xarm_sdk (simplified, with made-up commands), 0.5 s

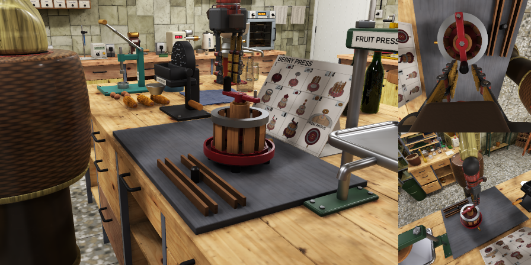R 524 -260 1075, 0 0 -100, -100 2 0, 34. Base. Camera -98 -1048 1234, 53 79 -31, 83 -56 0
arm.set_servo_cartesian([523.6, -260.4, 1074.8, -179.9, 0.0, -91.1])
arm.set_gripper_position(217)
base.move(0.0, 0.0, 0.0)

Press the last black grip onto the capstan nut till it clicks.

arm.set_servo_cartesian([471.6, -291.5, 1099.0, -180.0, 0.1, -91.1])
arm.set_gripper_position(236)
base.move(0.0, -0.1, 0.0)
